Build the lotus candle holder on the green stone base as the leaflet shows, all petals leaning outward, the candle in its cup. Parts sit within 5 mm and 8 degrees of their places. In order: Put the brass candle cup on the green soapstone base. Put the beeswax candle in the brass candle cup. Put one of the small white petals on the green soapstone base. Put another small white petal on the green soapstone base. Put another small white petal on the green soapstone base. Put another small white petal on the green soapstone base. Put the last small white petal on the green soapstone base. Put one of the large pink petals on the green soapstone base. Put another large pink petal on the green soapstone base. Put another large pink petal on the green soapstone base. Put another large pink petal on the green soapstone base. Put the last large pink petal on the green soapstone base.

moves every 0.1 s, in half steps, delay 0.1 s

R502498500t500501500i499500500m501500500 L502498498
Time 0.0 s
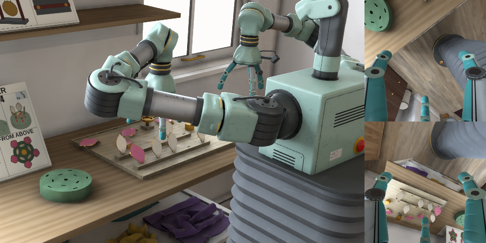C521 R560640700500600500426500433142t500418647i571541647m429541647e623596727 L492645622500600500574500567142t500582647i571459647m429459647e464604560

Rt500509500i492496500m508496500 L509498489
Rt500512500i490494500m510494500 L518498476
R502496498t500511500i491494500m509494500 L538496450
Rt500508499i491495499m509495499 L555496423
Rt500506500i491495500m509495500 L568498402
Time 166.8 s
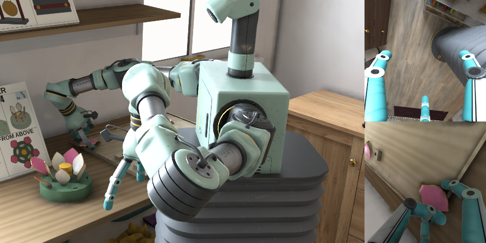C521 R428708740545582536435558450065t500528603i541522647m460523647e466634705 L488644516500600500488500599142t500582647i571459647m429459647e509605452

Ri490495500m509495499
Ri488494500m513493499
Ri490494500m509493499
Ri493497499m508496499
Ri493500499m509498498
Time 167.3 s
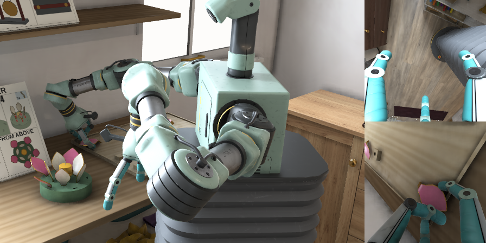C521 R428708740545582536436558450055t500528603i535518647m466518647e466635705 L488644517500600500488500599142t500582647i571459647m429459647e509605452

Rm510498498
hold
Ri493499499
Ri494498499m508496499
hold
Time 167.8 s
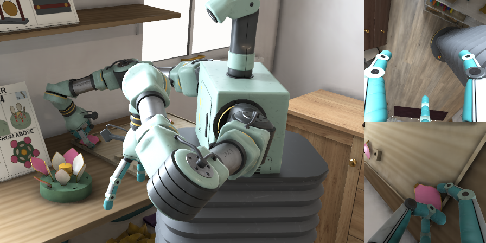C521 R428708740545582536436558450046t500528603i529518647m475516645e466635705 L488644517500600500488500599142t500582647i571459647m429459647e509605452

Rm501498500
R504496498
hold
hold
hold
R502494498
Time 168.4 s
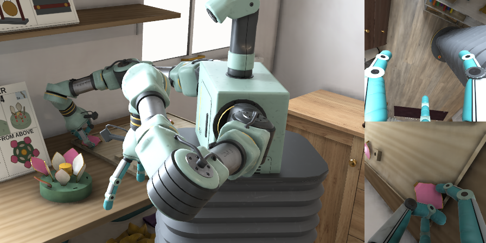C521 R428708740545582536436558450044t500528603i529517646m476513646e466635705 L488644517500600500488500599142t500582647i571459647m429459647e509605452

R502490498
hold
hold
hold
Ri507504500m493505501
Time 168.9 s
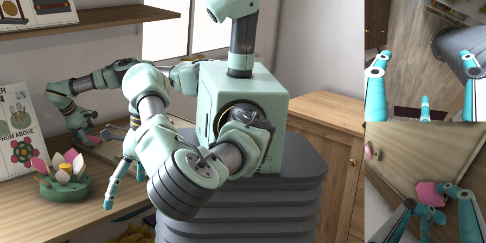C521 R428707740545582536436558450044t500528603i529517646m476513646e466634705 L488644517500600500488500599142t500582647i571459647m429459647e509605452

Ri511506500m489507501
Ri511506500m489506501
Rm489506500
hold
Rm495503500
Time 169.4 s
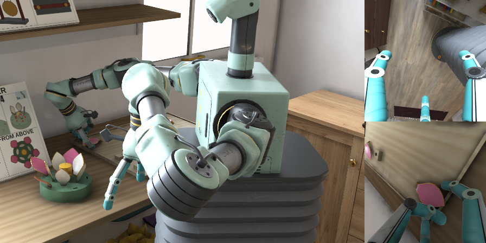C521 R428707740545582536436558450062t500528603i540523646m463521647e466634705 L488644517500600500488500599142t500582647i571459647m429459647e509605452

hold
hold
hold
R504490500
R504484500
R504478500
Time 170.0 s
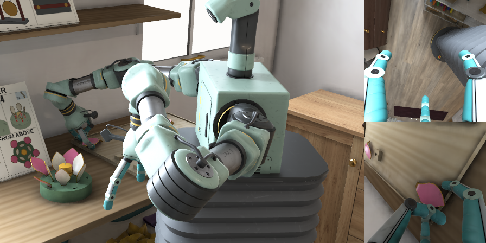C521 R428707740545582536436558450065t500528603i540524646m460523647e467634705 L488644517500600500488500599142t500582647i571459647m429459647e509605452

R504480498
hold
R504492500
hold
hold
hold
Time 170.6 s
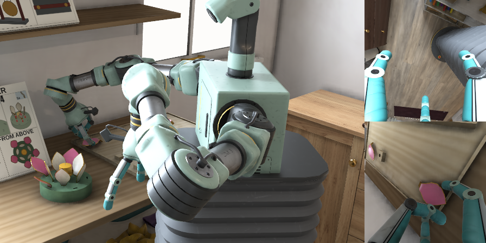C521 R428704740545582536436558450065t500528603i540524646m460523647e467632707 L488644517500600500488500599142t500582647i571459647m429459647e509605452

hold
hold
hold
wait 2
R506500501500496500500
R510504505498490500500
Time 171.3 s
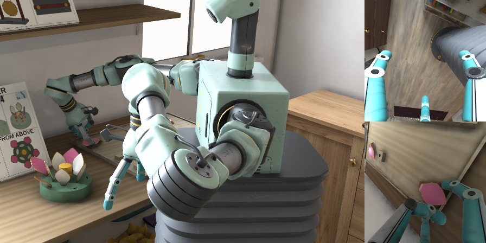C521 R428704740545582536436558450065t500528603i540524646m460523647e467632707 L488644517500600500488500599142t500582647i571459647m429459647e509605452

R513512509500486500500
R511516509500486500500
R508514505
R504508504
hold
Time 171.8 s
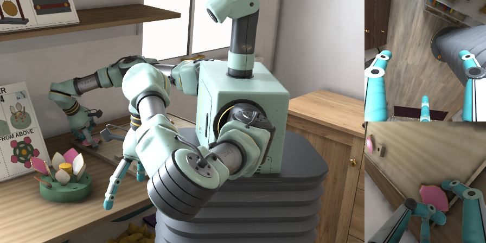C521 R430707742542582539440558444065t500528603i540524646m460523647e470633709 L488644517500600500488500599142t500582647i571459647m429459647e509605452

R502500498
Rm498502501
Ri500501501
Rm497504501
Ri501503501m497506500
Ri502504501m497507500
Ri492497501m508499500
R502500500i490496500m512496500
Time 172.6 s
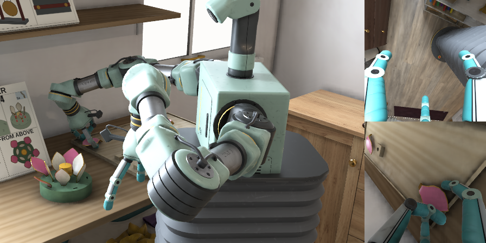C521 R430708742542582539440558444065t500528603i540523647m459523647e470633709 L489644516500600500488500599142t500582647i571459647m429459647e509605452

hold
Ri496500501m504499501
Ri495501500m503502500
hold
Ri496502500m503502500
